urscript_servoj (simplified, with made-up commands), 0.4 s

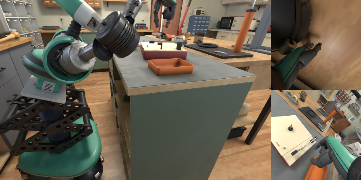R joints 157 56 -79 94 92 -102 40, 564 -255 1036, -1 1 -100, 100 -2 -1, 22, tips 15 21 125, 15 72 126, 7 44 74, -10 40 66, -21 39 59. L joints 14 19 -33 40 -29 -15 -54, 217 358 89, 44 63 -63, 26 59 77, 34, tips 69 -87 86, 15 -145 94, 3 -127 121, -23 -148 93, -33 -81 109. Torso joints 23. Base. Camera 163 -838 1057, 37 80 -47, 91 -41 1
right: servoj([2.7326, 0.9795, -1.3720, 1.6469, 1.6023, -1.7889, 0.6957])
right: rq_move(197)
right: set_thumb([0.015, 0.021, 0.125])
right: set_index([0.015, 0.072, 0.126])
right: set_middle([0.007, 0.044, 0.074])
right: set_ring([-0.010, 0.040, 0.066])
right: set_little([-0.021, 0.039, 0.059])
left: servoj([0.2373, 0.3250, -0.5805, 0.6904, -0.5148, -0.2579, -0.9429])
left: rq_move(165)
left: set_thumb([0.069, -0.087, 0.086])
left: set_index([0.015, -0.145, 0.094])
left: set_middle([0.003, -0.127, 0.121])
left: set_ring([-0.023, -0.148, 0.093])
left: set_little([-0.033, -0.081, 0.109])
set_torso([0.023])
set_base([0.000, 0.000, 0.0000])

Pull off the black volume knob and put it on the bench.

right: rq_move(199)
right: set_index([0.015, 0.073, 0.126])
left: servoj([0.2061, 0.3978, -0.6471, 0.8202, -0.3625, -0.3388, -1.0133])
left: set_index([0.014, -0.145, 0.094])
left: set_middle([0.004, -0.127, 0.121])
left: set_little([-0.033, -0.082, 0.109])
